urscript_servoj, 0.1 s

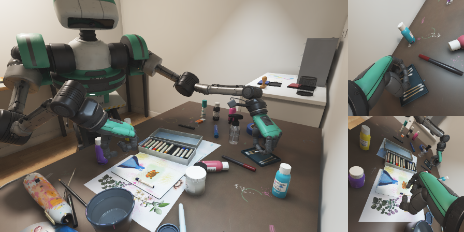R joints 59 20 -32 88 74 -96 -52, 535 -56 93, 0 1 -100, -7 100 1, 11, tips 17 28 106, 17 66 107, 6 43 74, -10 41 66, -22 39 60. L joints 64 36 -25 53 55 -63 -22, 703 390 25, 0 -1 -100, -97 25 0, 0, tips 18 -40 106, 21 -51 108, 6 -44 65, -10 -42 59, -22 -41 53. Torso joints 170. Base. Camera 1008 -202 406, -76 53 -37, 57 82 0
servoj([1.0333, 0.3511, -0.5532, 1.5283, 1.2849, -1.6797, -0.9006]) # right
rq_move(225) # right
set_thumb([0.017, 0.028, 0.106]) # right
set_index([0.017, 0.066, 0.107]) # right
set_middle([0.006, 0.043, 0.074]) # right
set_ring([-0.010, 0.041, 0.066]) # right
set_little([-0.022, 0.039, 0.060]) # right
servoj([1.1204, 0.6281, -0.4328, 0.9171, 0.9614, -1.1005, -0.3768]) # left
rq_move(255) # left
set_thumb([0.018, -0.040, 0.106]) # left
set_index([0.021, -0.051, 0.108]) # left
set_middle([0.006, -0.044, 0.065]) # left
set_ring([-0.010, -0.042, 0.059]) # left
set_little([-0.022, -0.041, 0.053]) # left
set_torso([0.170])
set_base([0.000, 0.000, 0.0000])

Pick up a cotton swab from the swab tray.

rq_move(177) # right
set_thumb([0.015, 0.013, 0.110]) # right
set_index([0.015, 0.080, 0.110]) # right
set_little([-0.021, 0.039, 0.060]) # right
servoj([1.1382, 0.6409, -0.4302, 0.9522, 0.9564, -1.1412, -0.3515]) # left
set_thumb([0.020, -0.049, 0.101]) # left
set_index([0.021, -0.043, 0.103]) # left
set_middle([0.006, -0.045, 0.065]) # left
set_ring([-0.011, -0.042, 0.058]) # left
set_base([0.000, 0.000, 0.0002])
